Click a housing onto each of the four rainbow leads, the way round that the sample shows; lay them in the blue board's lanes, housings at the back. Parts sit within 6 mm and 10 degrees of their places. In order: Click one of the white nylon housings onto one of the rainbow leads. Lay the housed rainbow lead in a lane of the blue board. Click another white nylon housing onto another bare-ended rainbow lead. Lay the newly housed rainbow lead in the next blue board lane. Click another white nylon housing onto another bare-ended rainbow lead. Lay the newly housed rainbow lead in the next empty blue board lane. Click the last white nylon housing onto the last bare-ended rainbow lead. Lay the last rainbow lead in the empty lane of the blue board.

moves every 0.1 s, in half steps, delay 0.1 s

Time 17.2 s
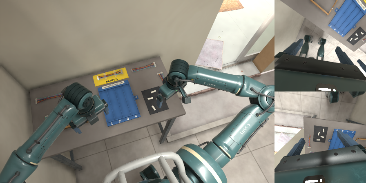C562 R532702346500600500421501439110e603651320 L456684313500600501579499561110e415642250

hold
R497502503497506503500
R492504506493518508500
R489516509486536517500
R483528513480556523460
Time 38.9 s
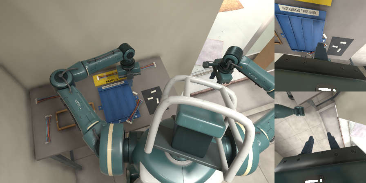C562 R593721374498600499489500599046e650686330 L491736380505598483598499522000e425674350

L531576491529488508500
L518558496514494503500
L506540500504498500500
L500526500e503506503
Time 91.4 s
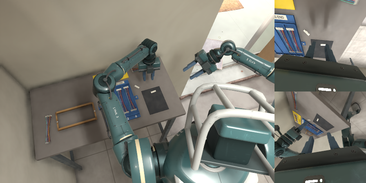C562 R561717386431570482568555451045e658686350 L513738392504598479599499514032e464675345

R520490488504500489500 L495490503503478505500
R531492479506500478500 L489490506504454511500
R540498476508500470500 L486492509507434513540
R542502475509500465500 L486496511507424515540e490480492
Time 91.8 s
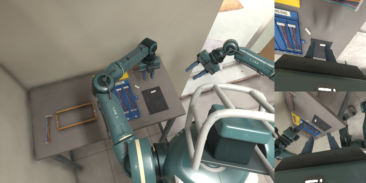C562 R566715383438577484573549452045e660681348 L512736393503598482593504538032e463673344

R540502476509500463500 L486500513509422514540
R540504476509500463500 L487500515509422513500
R542504477509500463500 L485504517508422511500
R542506477509500463500 L484504520508420509500
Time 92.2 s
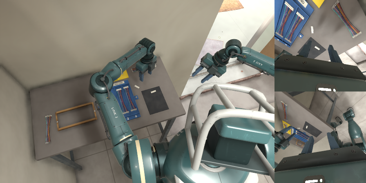C562 R574716377460591490584531455045e661676347 L509736395502599489558508581065e461670343

R540506477509500463500 L482506524508420509500e500490498
R540506476509500463500 L482508530510422508500e504490499
R542506475509500465500 L479510537509422506500e509496504
R540506477508500470500 L474518552509432504500
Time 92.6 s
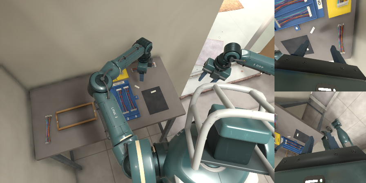C562 R583717372485599496589512456045e660671347 L505738401501600496504504600074e462669343

R536506478507500474500 L471522567507444503500
R523506485503500485500 L479522559504468501500
L488514541
L494506520
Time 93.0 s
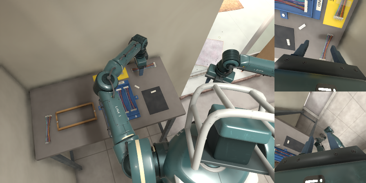C562 R589718369500600500590500456045e660670347 L500741413500600499470501595074e468674347

R500500500
hold
hold
L498510502
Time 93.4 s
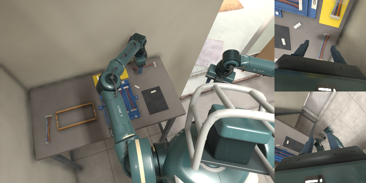C562 R590718369500600500590500457045e660670347 L499742414500600500471500596074e469674347

L498524502
L498540502
L498546502
L498542502
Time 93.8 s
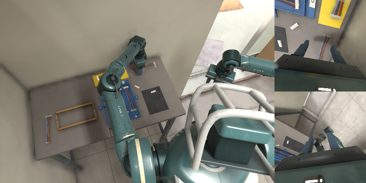C562 R589718369500600500590500456045e660670347 L499748415500600500471500596074e469677347

L498532502
L498520502
L500514500
L500510500
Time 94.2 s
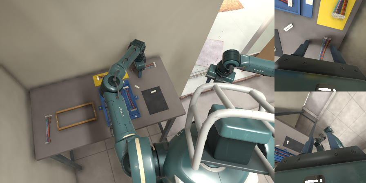C562 R589718369500600500590500456045e660670347 L499754415500600500471500596074e471682348

L500508500
hold
hold
L500504500500500500460
L500504500500500500460
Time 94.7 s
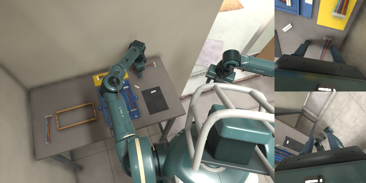C562 R589718369500600500590500457045e660670347 L499755415500600500471500596074e470682348

L500504500498500500460
L500504500498500500460
L502504498498500500460
L501504496500502500460
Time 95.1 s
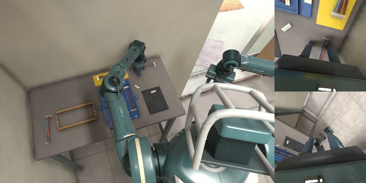C562 R590718369500600500590500456045e660670347 L499755416500600500471500596040e471682348

L501504496500502500465
R500500500
hold
hold
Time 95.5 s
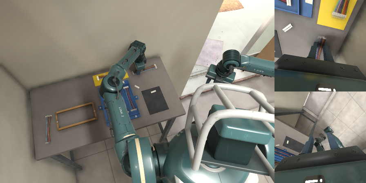C562 R590718368500600500590500457045e660670347 L499755415500600501471499596021e470682348

L498502500
L498492500e502490500
L498478500e500480500
L500452502
L500430500
